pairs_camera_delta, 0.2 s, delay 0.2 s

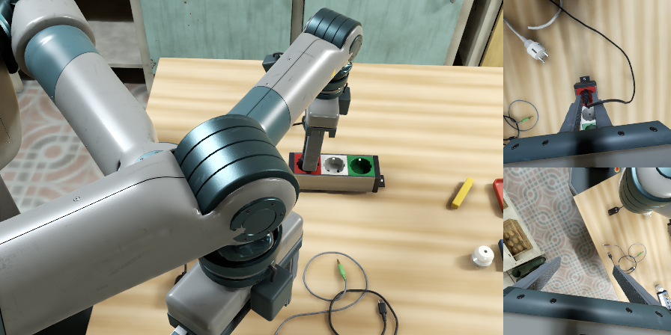R -10 179 575, 1 66 75, 60 -60 53, 128. L 105 -18 1005, -5 66 75, 6 -75 66, 24. Camera 801, -1 -66 -75

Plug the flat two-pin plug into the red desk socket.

R: position x=+0 y=+0 z=+0 rotation rx=+0.0 ry=+0.0 rz=+0.0 | L: position x=-3 y=-3 z=-5 rotation rx=-0.4 ry=+2.4 rz=-2.1
